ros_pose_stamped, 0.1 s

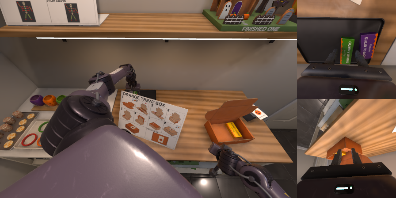R 516 -61 133, 60 10 -79, -17 98 -1, 32. L 457 633 55, 10 9 -99, -68 73 0, 58. Base. Head 48 50. Camera 108 60 778, 43 48 -77, 74 -67 0
right_pose: {position: {x: 0.5157, y: -0.0606, z: 0.1329}, orientation: {x: -0.084, y: 0.943, z: 0.023, w: 0.320}}
right_gripper: {position: 0.0315}
left_pose: {position: {x: 0.4567, y: 0.6330, z: 0.0548}, orientation: {x: -0.363, y: 0.929, z: 0.025, w: 0.064}}
left_gripper: {position: 0.0580}
base: {forward: 0.0000, left: 0.0000, turn_left: 0.000}
head: {pan: 0.839, tilt: 0.873}

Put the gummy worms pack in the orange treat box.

right_pose: {position: {x: 0.5148, y: -0.0603, z: 0.1330}, orientation: {x: -0.084, y: 0.943, z: 0.023, w: 0.320}}
left_pose: {position: {x: 0.4578, y: 0.6322, z: 0.0295}, orientation: {x: -0.364, y: 0.929, z: 0.026, w: 0.066}}
base: {forward: 0.0001, left: -0.0002, turn_left: 0.000}
